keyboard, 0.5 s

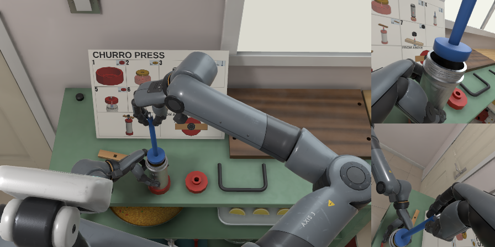R -80 870 583, 0 100 0, -95 0 32, 4, tips 17 36 123, 24 58 124, 6 55 125, -13 42 57. L -73 1148 580, 76 62 -20, -26 0 -97, 48, tips 17 -14 123, 26 -77 125, 6 -80 125, -14 -43 56. Base. Camera 1223, 0 84 55, 100 0 0

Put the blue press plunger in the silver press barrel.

R> a1 f9 x4 L> x15
